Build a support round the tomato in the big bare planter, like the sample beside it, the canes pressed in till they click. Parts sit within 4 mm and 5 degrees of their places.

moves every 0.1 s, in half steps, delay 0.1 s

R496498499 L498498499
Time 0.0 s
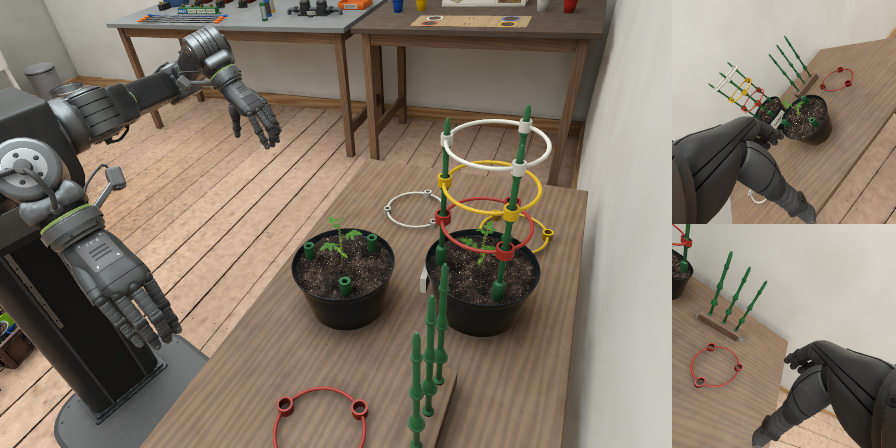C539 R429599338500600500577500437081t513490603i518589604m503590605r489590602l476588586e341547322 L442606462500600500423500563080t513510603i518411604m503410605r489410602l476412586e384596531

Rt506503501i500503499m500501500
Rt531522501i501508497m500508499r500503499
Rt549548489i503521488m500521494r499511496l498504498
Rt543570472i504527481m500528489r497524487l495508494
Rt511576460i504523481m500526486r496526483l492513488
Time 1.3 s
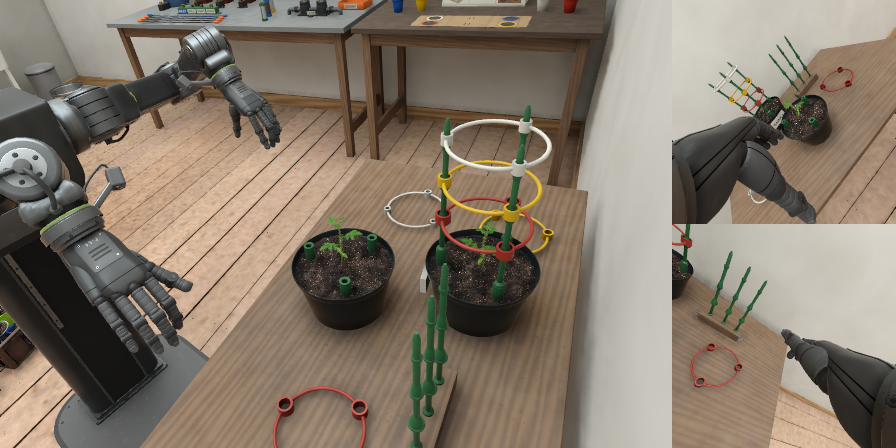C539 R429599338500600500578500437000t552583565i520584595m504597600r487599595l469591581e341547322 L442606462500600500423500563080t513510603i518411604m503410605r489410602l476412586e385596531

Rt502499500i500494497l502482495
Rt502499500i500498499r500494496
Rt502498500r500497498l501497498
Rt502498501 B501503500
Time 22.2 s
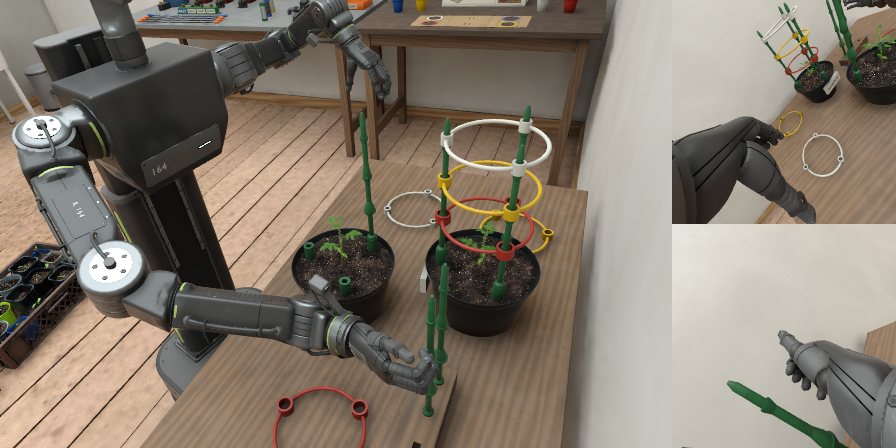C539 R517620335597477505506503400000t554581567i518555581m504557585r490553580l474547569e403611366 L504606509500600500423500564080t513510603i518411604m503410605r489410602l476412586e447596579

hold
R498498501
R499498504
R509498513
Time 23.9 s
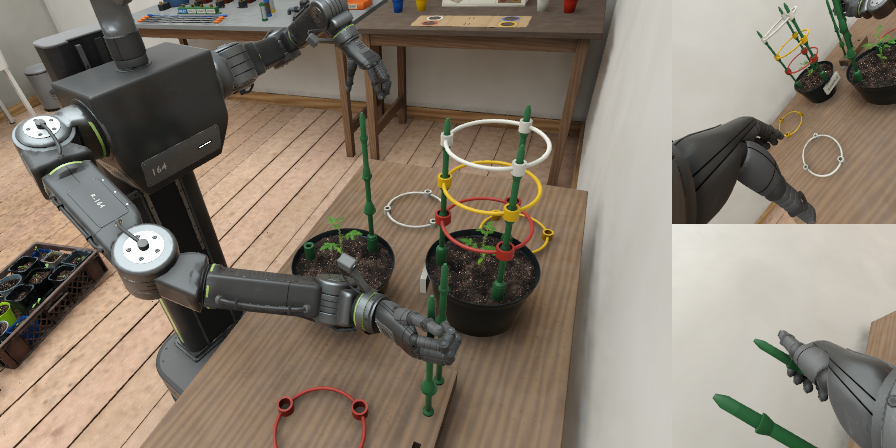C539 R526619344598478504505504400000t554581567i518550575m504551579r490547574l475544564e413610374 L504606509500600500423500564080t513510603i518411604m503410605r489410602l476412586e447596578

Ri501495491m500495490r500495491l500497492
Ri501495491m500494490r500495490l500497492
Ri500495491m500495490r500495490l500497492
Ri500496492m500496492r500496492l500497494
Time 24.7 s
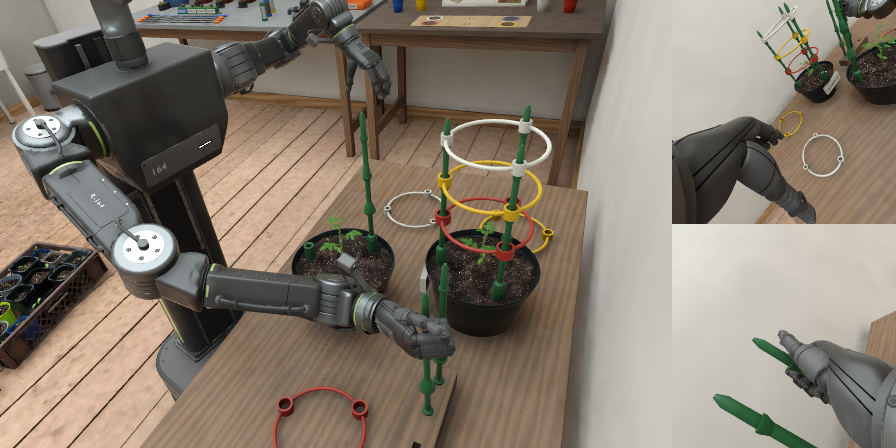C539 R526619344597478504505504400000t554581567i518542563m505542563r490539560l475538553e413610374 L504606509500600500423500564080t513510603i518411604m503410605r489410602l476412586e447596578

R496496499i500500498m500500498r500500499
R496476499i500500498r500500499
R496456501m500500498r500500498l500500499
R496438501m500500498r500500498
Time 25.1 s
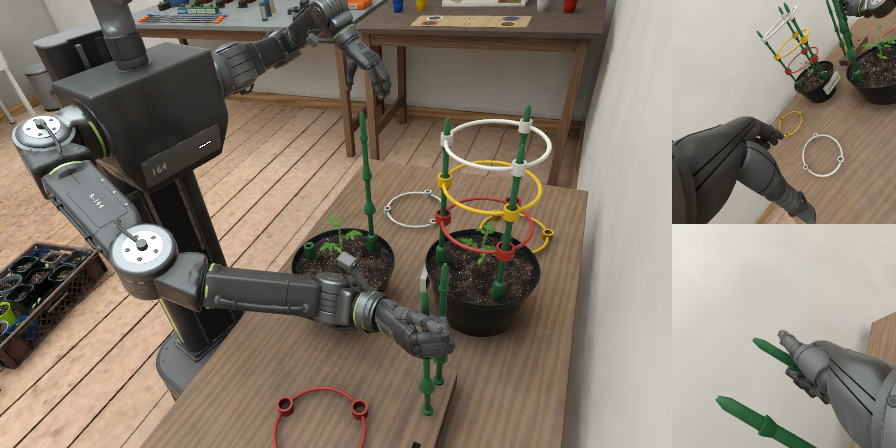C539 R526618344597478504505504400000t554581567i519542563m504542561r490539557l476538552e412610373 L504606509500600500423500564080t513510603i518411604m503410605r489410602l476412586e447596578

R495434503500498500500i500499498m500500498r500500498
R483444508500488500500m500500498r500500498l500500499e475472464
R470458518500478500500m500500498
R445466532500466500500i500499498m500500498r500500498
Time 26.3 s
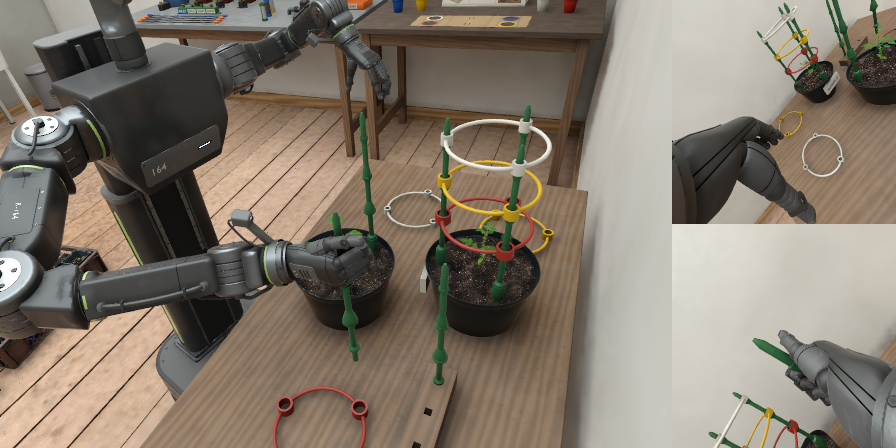C539 R498596364583479551553505415000t554581567i518540561m504541558r490538553l476538549e377599350 L504606509500600500423500564080t513510603i518411604m503410605r489410602l476412586e447596578

R411446585500452500500i500500498
R416444588498452499500m500500498r500500498l500500499
R420442589498452499500
R425442593500452500500
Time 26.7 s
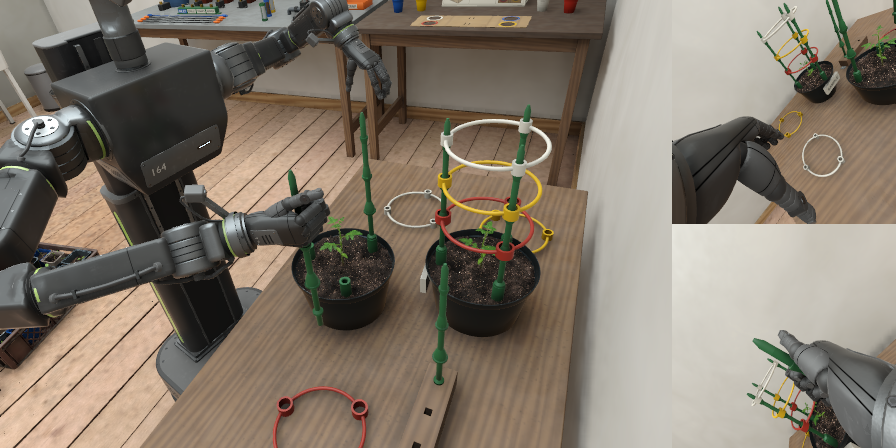C539 R481586381564479574576506435000t554581567i518540561m504541558r490538552l476537548e364598348 L504606509500600500423500564080t513510603i518411604m503410605r489410602l476412586e447596578

R430440598500452500500m500500497
R438442605500452500500r500500498l500500499
R447444610500452500500
R460448616500452500500
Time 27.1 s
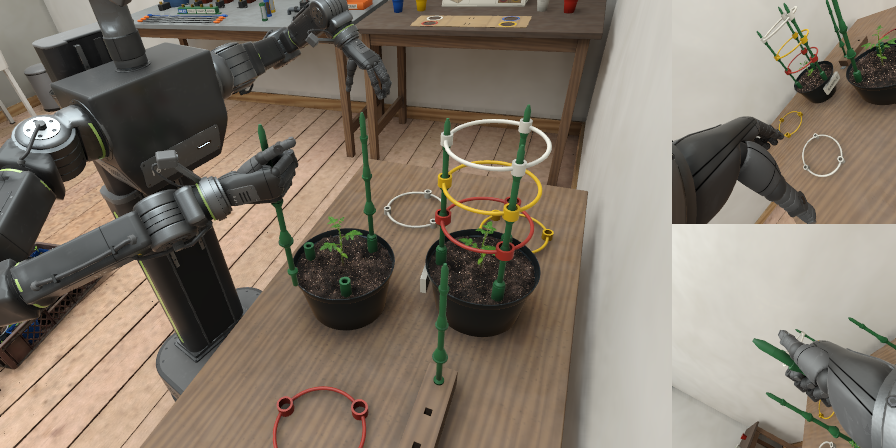C539 R469576398542479588591506458000t554581567i518540561m504540557r490537552l476537548e359600349 L504606509500600500423500564080t513510603i518411604m503410605r489410602l476412586e447596578

R473454621500454500500
R490464622500458500500r500500498l500500499
R504478618500464500500
R514494602500476500500i500500498
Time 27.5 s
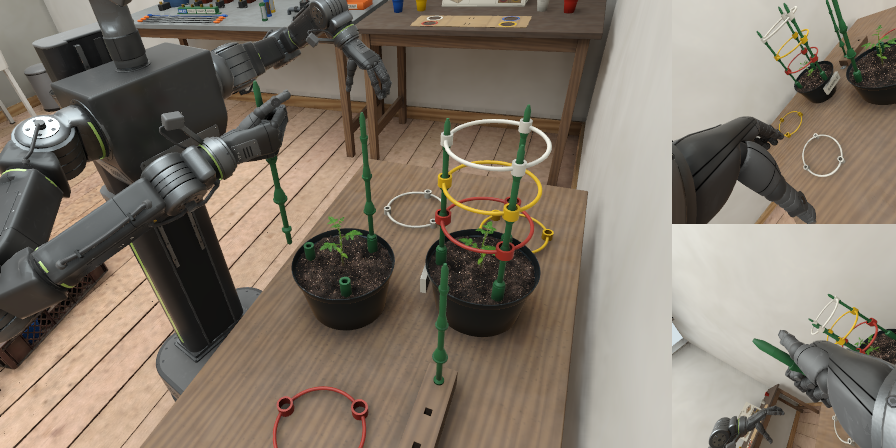C539 R464569419518479596598507483000t554581566i518540561m504540557r490537551l476537547e368600349 L504606509500600500423500564080t513510603i518411604m503410605r489410602l476412586e447596578

R518510580m500500497
R515524550
R507530527l500500499
R502524509r500500498
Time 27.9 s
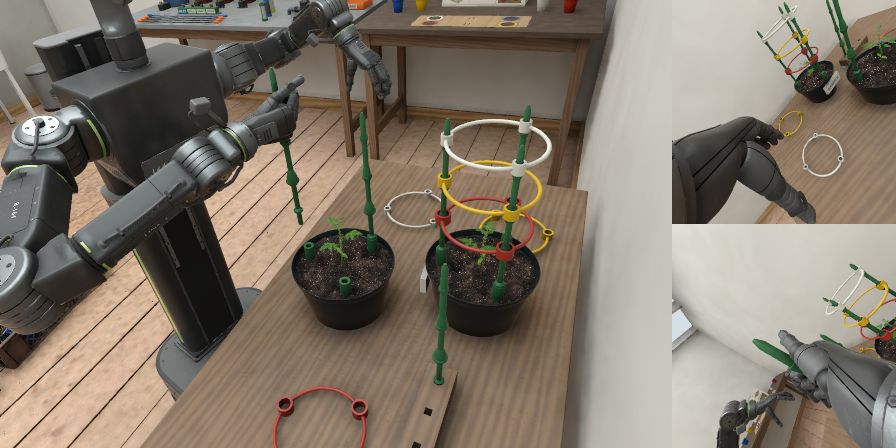C539 R467571432510479597599506491000t554581566i518540561m504539557r490536551l476537547e380598351 L504606509500600500423500564080t513510603i518411604m503410605r489410602l476412586e447596578

hold
hold
Ri501500498
Rl500500499
Rr500501498
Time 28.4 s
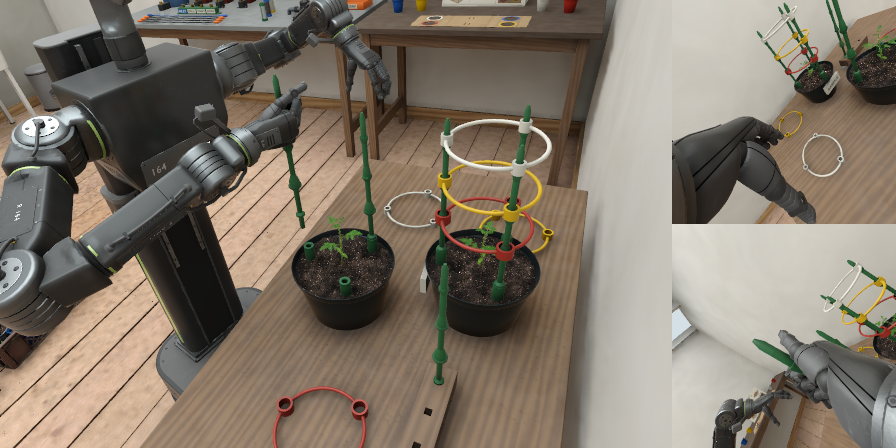C539 R468574433510479597599507491000t554581566i518540561m504539557r490536550l476536546e381600351 L504606509500600500423500564080t513510603i518411604m503410605r489410602l476412586e447596578

Ri500500497
hold
R496500499
hold
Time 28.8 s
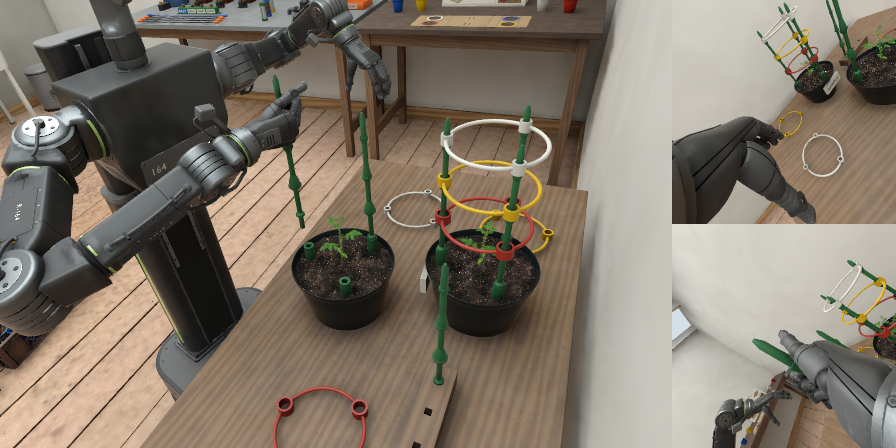C539 R468574433510479597599507491000t554581566i519539560m504539556r490536550l476536546e381600351 L504606509500600500423500564080t513510603i518411604m503410605r489410602l476412586e447596578

Ri500500497
hold
R498498499
hold
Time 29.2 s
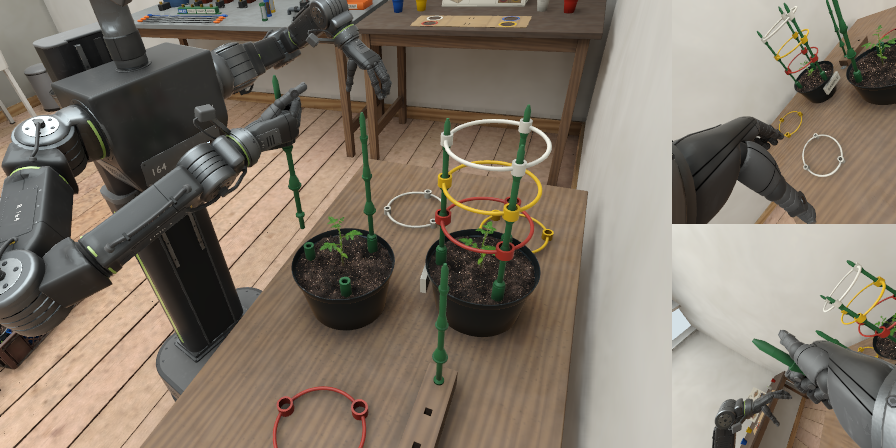C539 R468574433510479597599507491000t554581566i519539560m504539556r490536550l476536546e381600351 L504606509500600500423500564080t513510603i518411604m503410605r489410602l476412586e447596578

R498508501l500500499
R499524504
R501538504
R503546505
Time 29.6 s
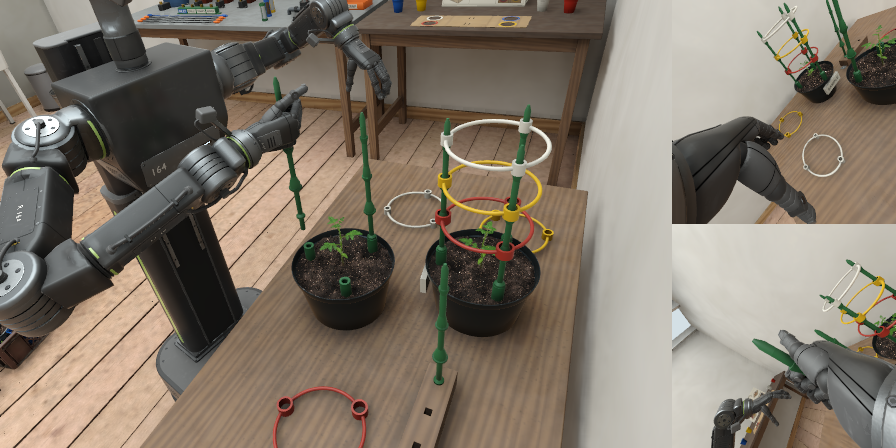C539 R468575433510479597599507491000t554581566i519539560m504539556r490536550l476536545e381602352 L504606509500600500423500564080t513510603i518411604m503410605r489410602l476412586e447596578

R501546504i500500497
R499540504
R497530503
R498524501
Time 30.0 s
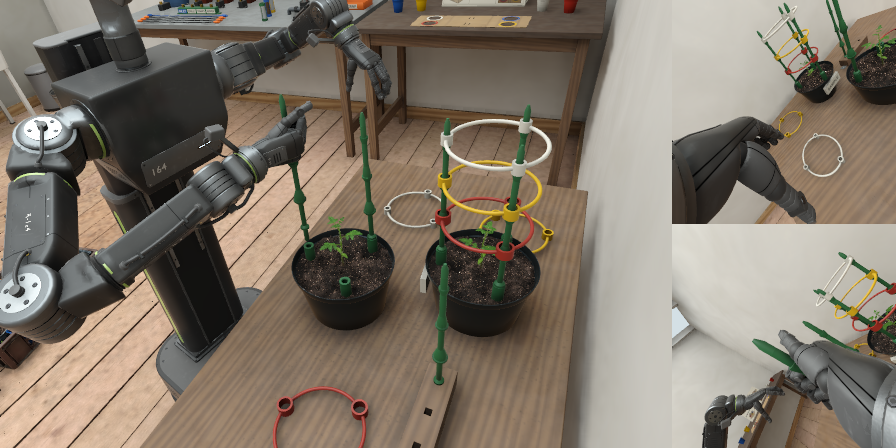C539 R469583434510479597599507491000t554581566i518539560m504539556r490536550l476536545e380610354 L504606509500600500423500564080t513510603i518411604m503410605r489410602l476412586e447596578

R498520501
R498518499
R496512499
hold
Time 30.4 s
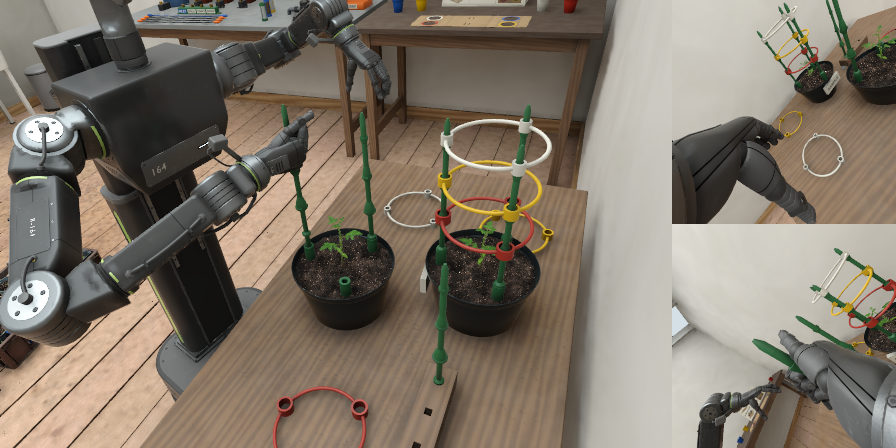C539 R469587434510479597599506491000t554581566i518538560m504539556r490536550l476536545e380614356 L504606509500600500423500564080t513510603i518411604m503410605r489410602l476412586e447596578

hold
hold
R497512497502500499500
R496524493
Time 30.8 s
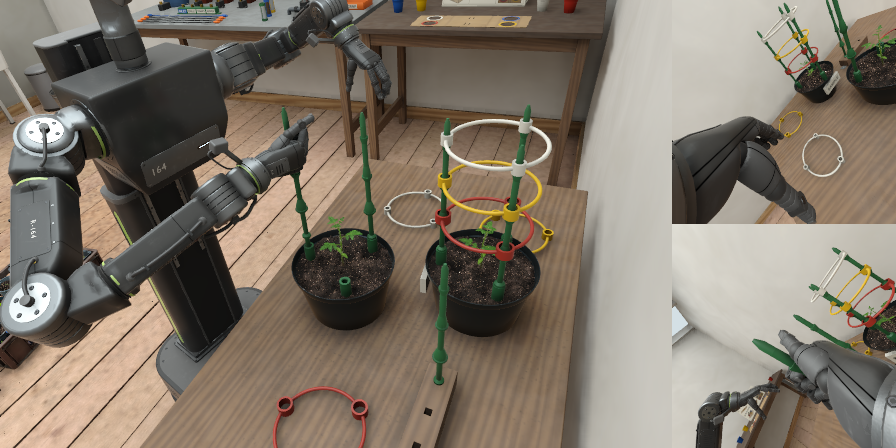C539 R469588434510479597599506491000t554581566i518538560m504539556r490536550l476536545e379615356 L504606509500600500423500564080t513510603i518411604m503410605r489410602l476412586e447596578

R494532492504500499500
R493530494
R495526496502500499500
R496520499
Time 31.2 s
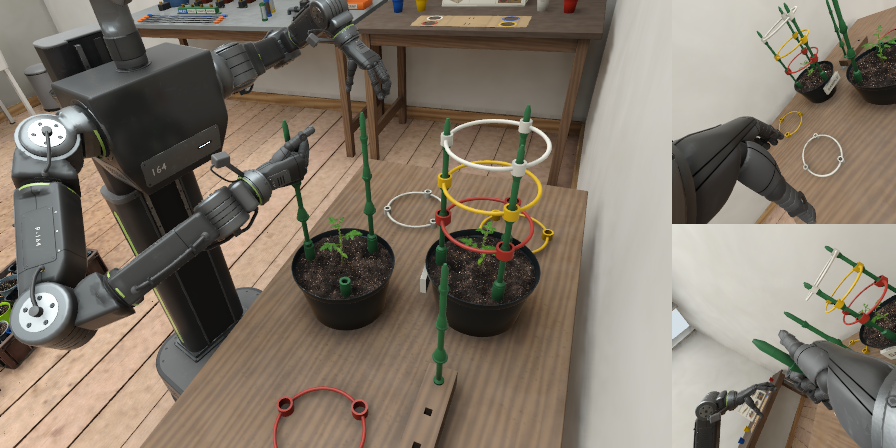C539 R468593433510477597599506491000t554581566i518538560m504539556r490536550l476536545e377622359 L504606509500600500423500564080t513510603i518411604m503410605r489410602l476412586e447596578

R496516499
R498520499r499501498
R501524498m500501497
R501528496
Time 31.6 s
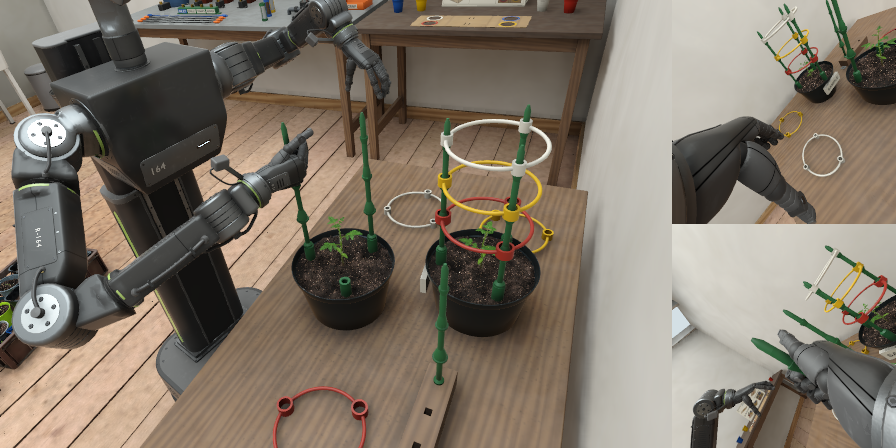C539 R468594433510478597599505491000t555581566i518538560m504539556r490536550l476535545e376624361 L504606509500600500423500564080t513510603i518411604m503410605r489410602l476412586e447596578

Rr500501498
hold
Rr500501498
hold
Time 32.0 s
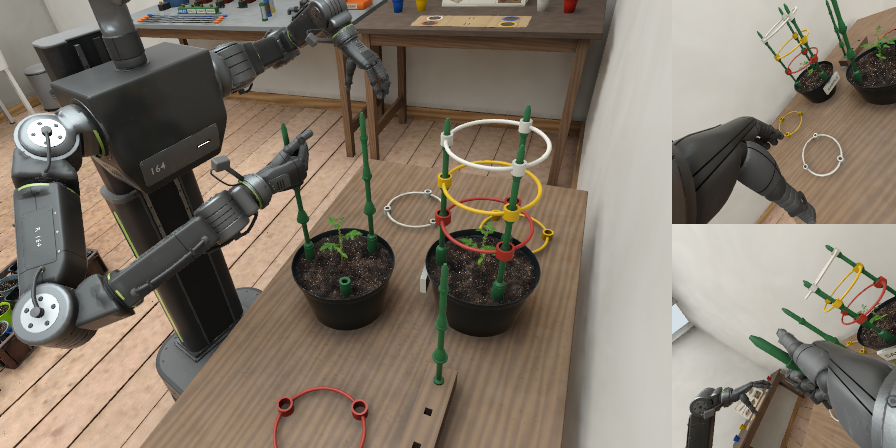C539 R468596433510480598599505491000t557580566i519538560m504539556r490535550l477535545e376624361 L503606510500600500423500564080t513510603i518411604m503410605r489410602l476412586e447596578

hold
R501514496
R501510496
R501504496r500501498
R501500496
R499496496
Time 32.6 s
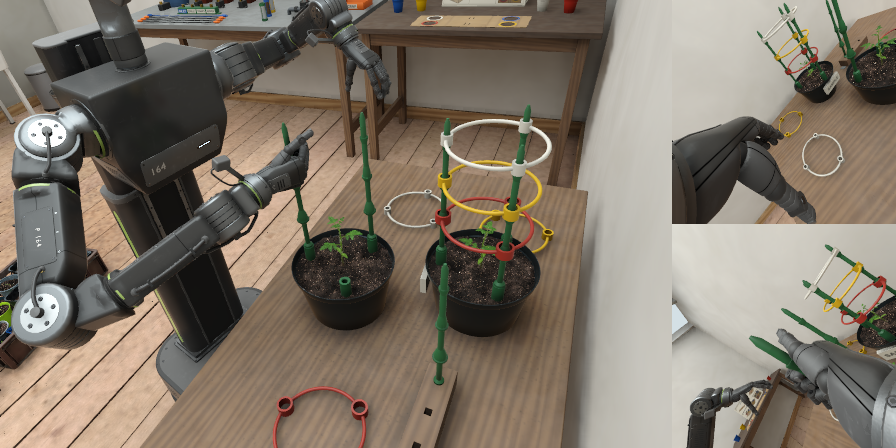C539 R468595433510480597599505491000t557580566i518538560m504539556r490535549l477535545e376623360 L504606509500600500423500564080t513510603i518411604m503410605r489410602l476412586e447596578

R497494497r500501498e499502502
R496494499
hold
R496496499r500501498
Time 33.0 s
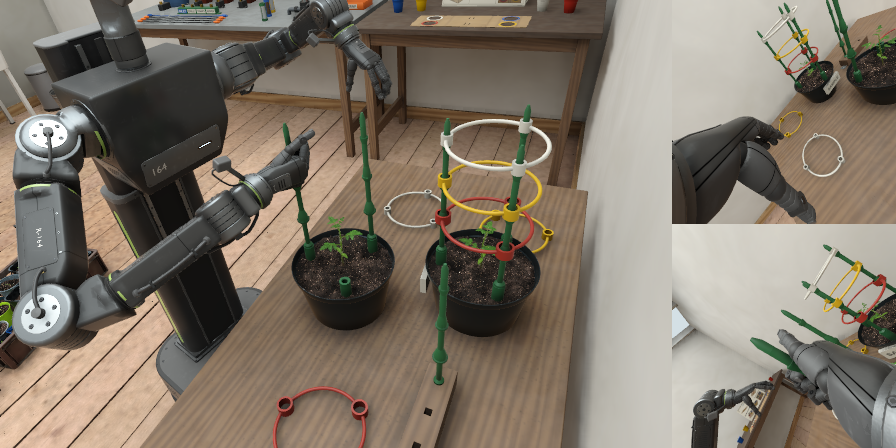C539 R468595433510477597599506491000t555580566i518538560m504538556r490535548l476535545e376623360 L504606509500600500423500564080t513510603i518411604m503410605r489410602l476412586e447596578

hold
hold
R496498501500500500500r500501498
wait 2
Rr500501498
Ri500500498m500501498r500501500
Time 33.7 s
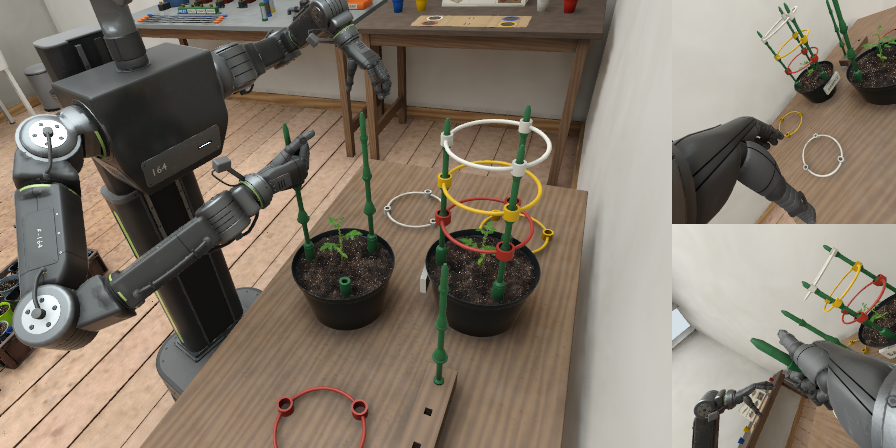C539 R468595433510477597599506491000t555580566i518538560m504538556r490534547l476535545e376624360 L504606509500600500423500564080t513510603i518411604m503410605r489410602l476412586e447596578

Ri500503506m500502508r500502510l500500507
Ri500510516m500509521r500509525l500505517
Ri501513517m500517527r500516528l499511523
Ri500513514r500515522l498512518
Ri500509507l498508508
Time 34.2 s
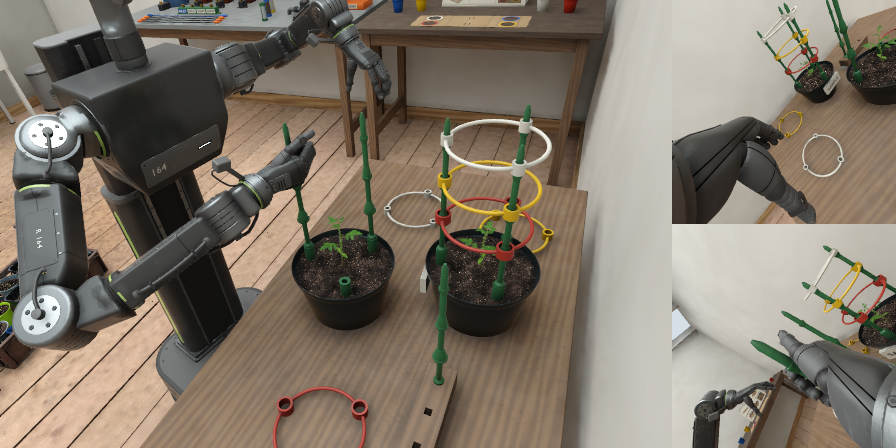C539 R468594433510477597599506491000t554581567i519546574m504545575r490540569l476538561e376624360 L504606509500600500423500564080t513510603i518411604m503410605r489410602l476412586e447596578

Rm500505503r500506505l500504503
hold
R502500494
R515500477
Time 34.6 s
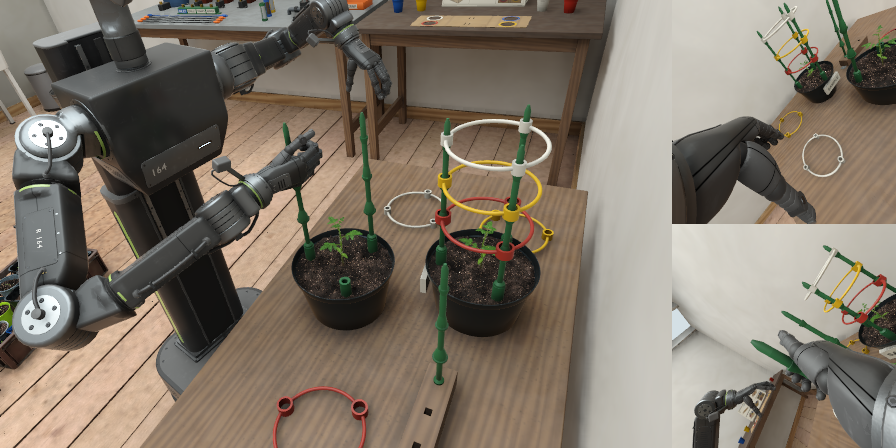C539 R468594433510477597599506491000t554581567i519554580m504556585r490552580l475547570e376624360 L504606509500600500423500564080t513510603i518411604m503410605r489410602l476412586e447596578

R527500458
R538498440
R543498429500506500500
R547500416499518502500
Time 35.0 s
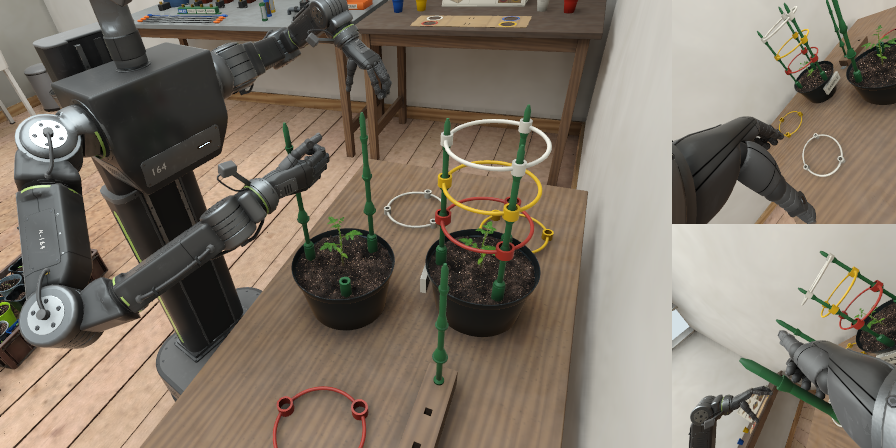C539 R472594427510477597599506491000t554581567i519555581m504557585r490553581l475547570e378626362 L504606509500600500423500564080t513510603i518411604m503410605r489410602l476412586e447596578

R546502405497532503500
R545502396495542503500
R542506391493546502500
R540510389493548502500e482456470
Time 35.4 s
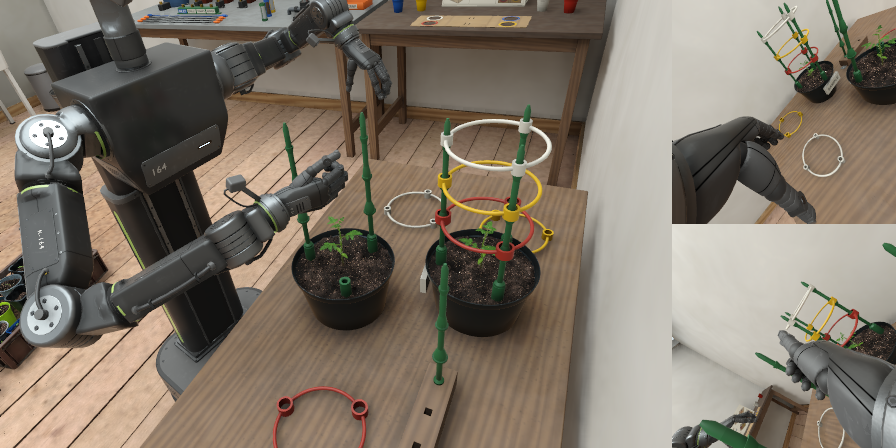C539 R481595411524479595597507477000t554581567i519555581m504557585r490553581l475547570e378624361 L504606509500600500423500564080t513510603i518411604m503410605r489410602l476412586e447596578

R539514386493548502500
R540518384493548502500
R542522385495548503500
R543526386496548501500
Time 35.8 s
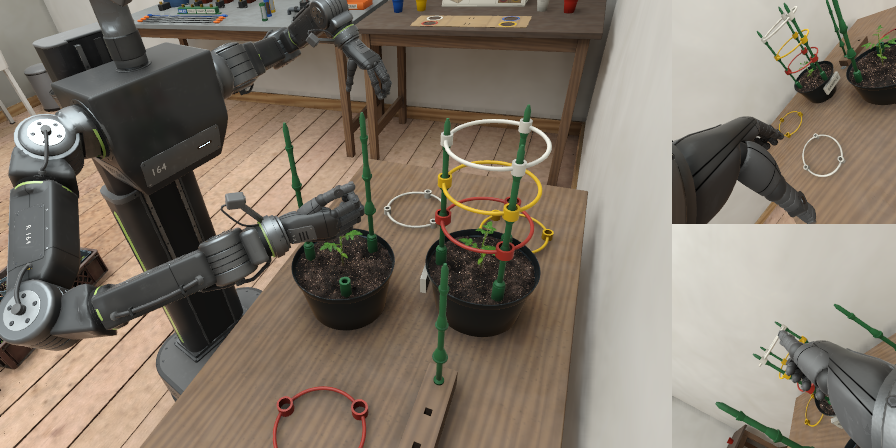C539 R490597392550483585587507451000t554581567i519555581m504557585r490553581l475547570e375617356 L504606509500600500423500564080t513510603i518411604m503410605r489410602l476412586e447596578

R547532387496548499500
R551536388495548496500
R554542391497548497500
R559546396497548497500
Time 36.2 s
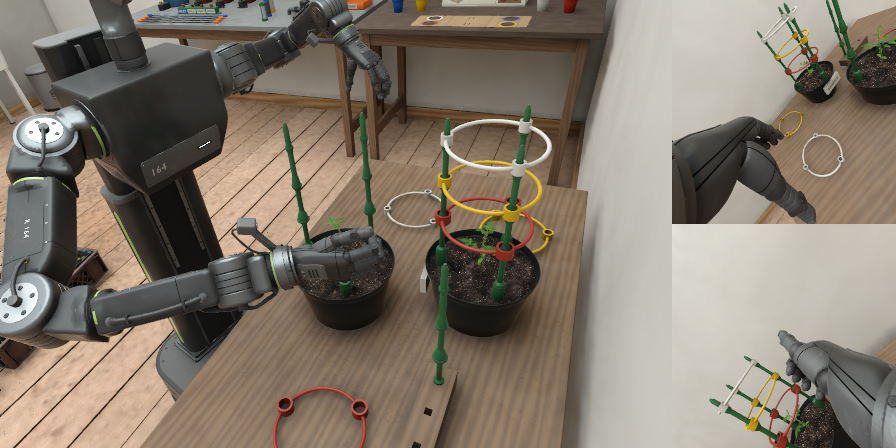C539 R499602372571484569570505429000t554581567i519555581m504557585r490553581l475547570e377613355 L504606509500600500423500564080t513510603i518411604m503410605r489410602l476412586e447596578

R563552404499548496500
R570554416502548494500
R572556431502548492500
R572554454504544493500
